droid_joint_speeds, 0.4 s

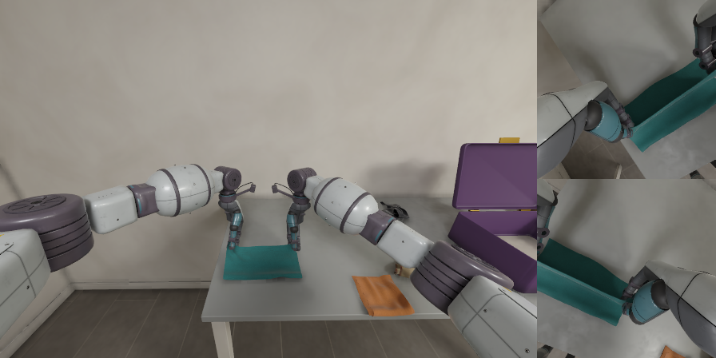R joints 98 23 -63 68 70 -105 42, 795 -95 869, -71 3 -70, 70 -3 -71, 0, tips 21 55 150, 31 70 154, 6 67 152. L joints 114 27 -93 66 93 -90 36, 803 132 871, -71 3 -70, -70 4 72, 0, tips 20 -48 154, 30 -61 154, 6 -62 155. Torso joints 406. Base. Head 0 24. Camera 239 0 1391, 91 0 -41, 0 -100 0

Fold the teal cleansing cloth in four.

[0.00, -0.14, -0.02, -0.38, 0.02, 0.00, -0.17, 1.00, 0.000, 0.000, 0.000, 0.000, 0.000, 0.000, 0.000, 0.000, 0.000, -0.09, -0.21, 0.00, -0.44, 0.05, -0.10, -0.26, 1.00, 0.000, 0.000, 0.000, 0.000, 0.000, 0.000, 0.000, 0.000, 0.000, 0.000, 0.000, 0.000, 0.000, 0.00, 0.00]
